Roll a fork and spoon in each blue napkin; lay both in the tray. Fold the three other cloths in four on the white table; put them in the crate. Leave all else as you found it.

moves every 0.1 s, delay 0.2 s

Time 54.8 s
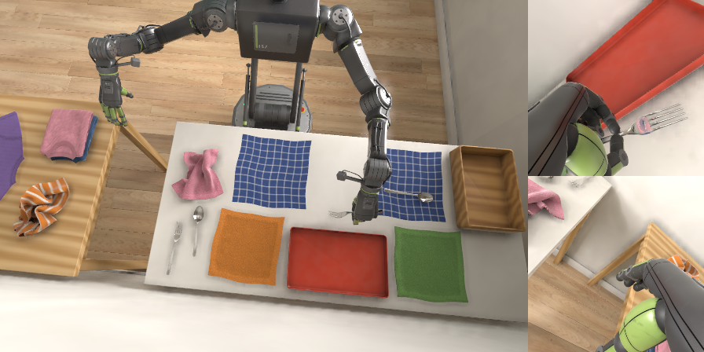C574 R369743388500600500488500401096t515488623i521606624m504606625r487607622l472604602e382744467 L576764291500600500509500600000t517464606i519447608m507456567r490458560l478459554e598734386

L521499515500501500500l501500499
L523499516r500500499
L523498516500501500500
L522499517
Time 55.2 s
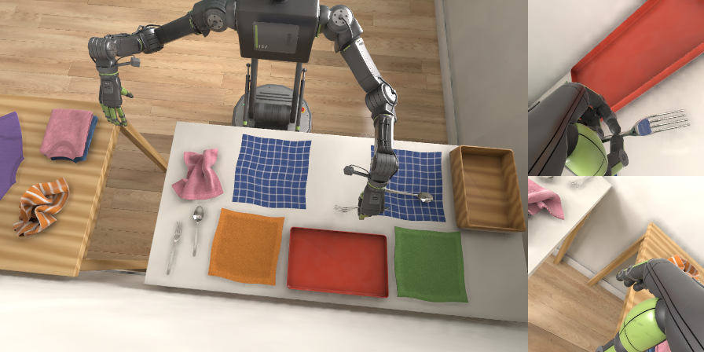C574 R369742388500600500488500401096t515488623i521606624m504606625r487607622l472604602e382744467 L585764296500600500510500599000t518464606i520448608m507456567r490458559l478459553e606736392

L523499517500501500500
L523498516
L523499515500501500500
L523499515500502500500
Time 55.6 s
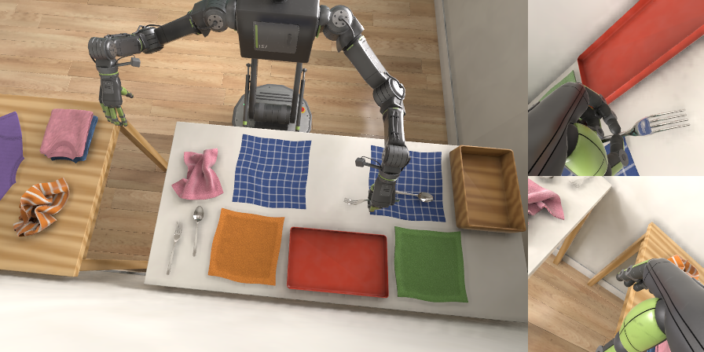C574 R369743388500600500488500401096t515488623i521606624m504606625r487607622l472604602e382744467 L593764302500600499511501599000t518464606i520448608m507456567r490458559l479459553e612737396

L524499514
L525498513501501500500e514495514
L524499513
L525499512500501500500
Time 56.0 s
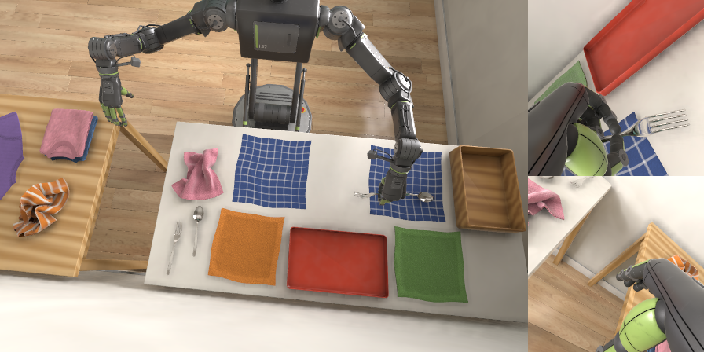C574 R369742388500600500488500401096t515488623i521606624m504606625r487607622l472604602e382744467 L604764308500600500513500599000t518464606i520448608m507456567r490458559l479459553e621736404

L525500511
L526499510500501500500
L526499509
L525500508500501501500
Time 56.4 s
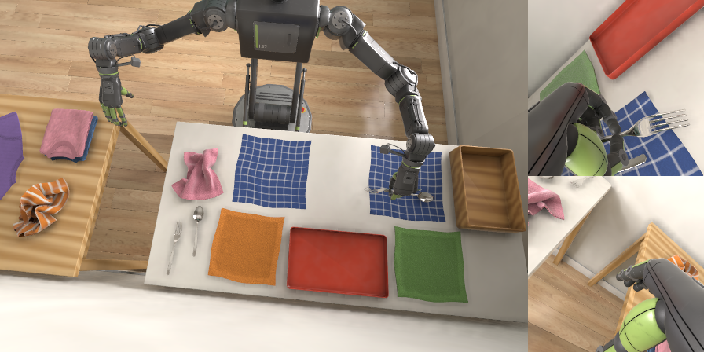C574 R369742388499600500488500401096t515488623i521606624m504606625r487607622l472604602e382744467 L614764312500600500514500599000t518464606i520448608m507456567r490458559l479459553e625735408

L526501508
L526501508500501500500
L526502508
L523507507500501500500
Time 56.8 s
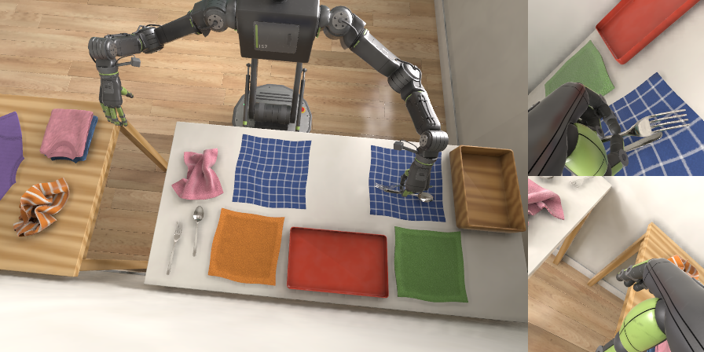C574 R369742388499600500488500401096t515488623i521606624m504606625r487607622l472604602e382744467 L625765315499600500516500599000t518464606i520448608m507456567r490458559l479459553e627734411

L519511505
L512512503
L505512502500500499500
L501510501
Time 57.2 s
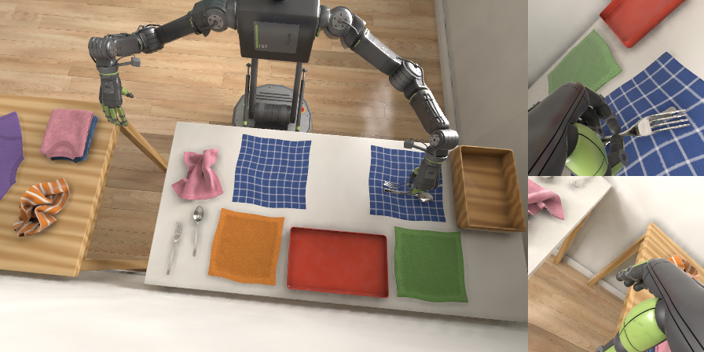C574 R369742388499600500488500401096t515488623i521606624m504606625r487607622l472604602e382744467 L634768317499600500517500599000t518464606i520448608m507456567r490458559l479459553e629734413

L501508500
L502507500t501496498i500503499m500500499
L502507501
L502507501i500503498
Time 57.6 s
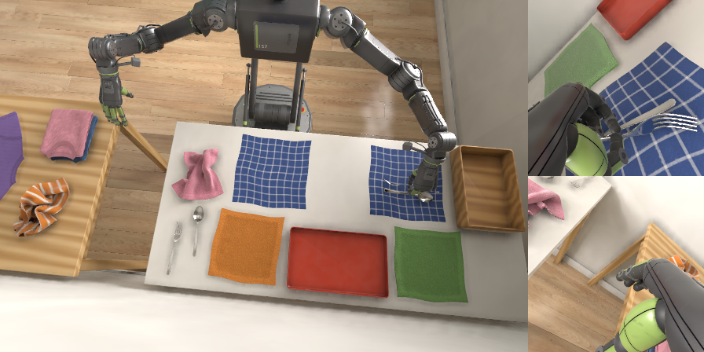C574 R369742388499600500488500401096t515488623i521606624m504606625r487607622l472604602e382744467 L635773317500600500517500599000t518462606i520448608m507456567r490458559l479459553e628735413

L502507500
L501507500i501504497
L501507500
L502508501
